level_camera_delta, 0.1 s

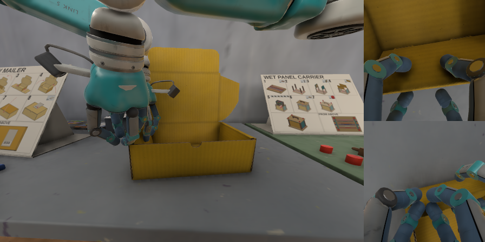R -109 75 215, -23 90 38, 70 -12 70, 11, tips 0 -13 123, 13 0 123, 0 11 123, -8 0 122. L -108 95 301, -2 100 0, 65 2 -76, 47, tips 0 32 125, 28 0 124, 0 -28 124, -28 0 123. Base. Head 0 12. Camera 162, 0 21 98, 100 0 0

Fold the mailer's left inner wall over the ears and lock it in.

R505514502499501499513t500500500i500500500m500512505r464500507 L496471508500497500496t500496499i499500499m500499500r501500500 B500500500
